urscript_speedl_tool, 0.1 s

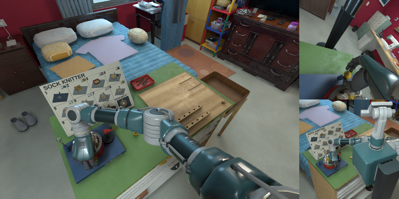R -244 648 248, -1 100 0, 14 0 -99, 30, tips 15 24 124, 24 69 126, 7 70 125, -10 40 66, -21 39 59. Base. Head -20 47. Camera 745, 0 73 68, 100 0 0

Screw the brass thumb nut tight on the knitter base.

speedl(in_tool([0.000, 0.000, 0.000, 0.00, 0.00, 0.00]), a=5)
rq_move(176)
set_thumb([0.004, 0.011, 0.000])
set_index([0.000, -0.014, 0.000])
set_middle([0.000, -0.010, 0.000])
set_ring([0.000, 0.000, 0.000])
set_little([0.000, 0.000, 0.000])
set_base([0.000, 0.000, 0.00])
set_head([0.00, 0.00])
